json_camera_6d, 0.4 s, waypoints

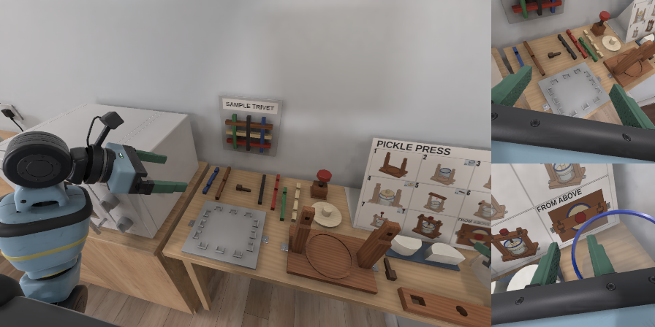R 648 231 517, 37 -4 93, 89 29 -35, 39. L -174 19 452, 65 13 75, 61 50 -61, 110. Base. Camera 592, 0 -77 -64
{"right": {"position": [0.648, 0.231, 0.517], "rotation": [0.257, -0.955, -0.144, 0.891, 0.293, -0.347], "gripper": 0.039}, "left": {"position": [-0.174, 0.019, 0.452], "rotation": [0.453, -0.856, -0.248, 0.609, 0.501, -0.615], "gripper": 0.110}, "base": [0.000, 0.000, 0.000]}

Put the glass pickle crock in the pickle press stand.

{"right": {"position": [0.650, 0.238, 0.525], "rotation": [0.262, -0.955, -0.137, 0.891, 0.294, -0.346], "gripper": 0.039}, "left": {"position": [-0.174, 0.020, 0.452], "rotation": [0.453, -0.856, -0.248, 0.609, 0.500, -0.615], "gripper": 0.110}, "base": [0.000, 0.000, 0.000]}
